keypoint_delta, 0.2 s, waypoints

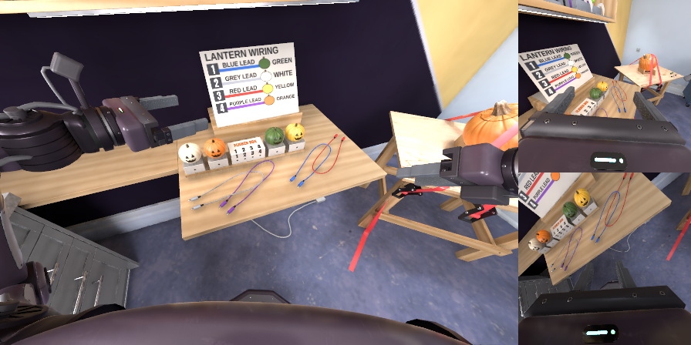R 312 272 219, -26 79 56, 92 37 -9, 41. L -153 191 328, 70 19 69, 70 3 -72, 110. Base. Camera 569, 0 76 65, 100 0 0

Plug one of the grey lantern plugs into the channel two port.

R498506530477505465459495496 L499500499501500500501500500 B500500500
